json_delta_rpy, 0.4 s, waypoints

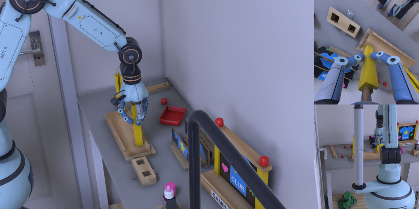R 416 -64 139, 2 -3 -100, -5 100 -3, 18, tips 0 -13 145, 17 9 146, -17 8 146. Base. Camera 58 -1476 1100, 25 81 -53, 95 -32 -5

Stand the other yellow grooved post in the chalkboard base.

{"arm": {"position": {"x": -0.4, "y": -0.1, "z": 0.4}, "grip": 0.27, "thumb": {"thumb_x": 0.0, "thumb_y": -14.4, "thumb_z": 1.2}, "index": {"index_x": 6.6, "index_y": 4.4, "index_z": 0.1}, "middle": {"middle_x": -6.4, "middle_y": 5.3, "middle_z": 0.1}}, "base": {"forward": -0.6, "left": -0.1, "turn_left": 0.0}}
